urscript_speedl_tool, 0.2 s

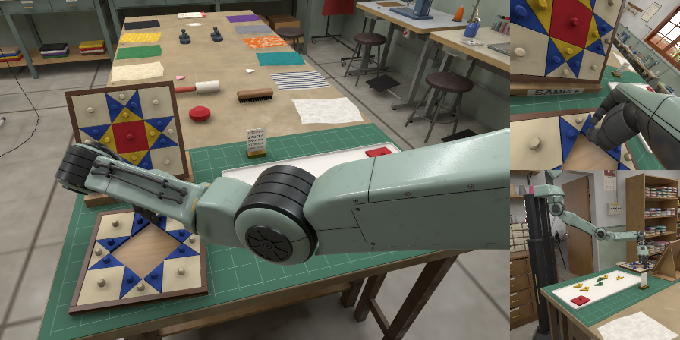R -230 550 513, 0 100 0, 54 0 84, 1, tips 20 42 148, 22 70 150, 8 54 76, -14 52 67. Base. Camera 583, 0 63 78, 100 0 0

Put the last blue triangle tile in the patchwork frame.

speedl(in_tool([0.000, 0.000, 0.000, 0.00, 0.00, 0.00]), a=5)
rq_move(255)
set_thumb([-0.007, -0.032, 0.004])
set_index([-0.005, 0.031, 0.008])
set_middle([0.000, 0.000, 0.000])
set_ring([0.000, 0.000, 0.000])
set_base([0.000, 0.000, 0.00])
